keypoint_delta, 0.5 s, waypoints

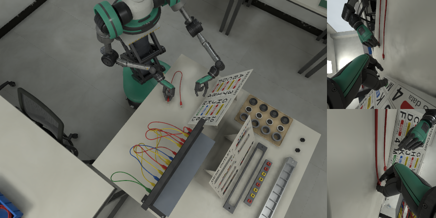R 30 1298 574, -6 59 -80, 100 0 -8, 2, tips 15 34 125, 16 58 126, 6 44 72, -10 41 63, -21 39 57. L 243 1256 587, -4 58 -81, 100 -1 -6, 15, tips 15 -25 125, 15 -68 126, 7 -43 74, -10 -40 66, -21 -39 59. Base. Camera 1310, 0 93 36, 100 0 0

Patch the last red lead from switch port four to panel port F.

R479480501505501500496501501t501508497i501491497m500500494r500500496l500501496 L483501497497499500506499498t500500500i500500500m500500500r500500500l501500500 B500500500
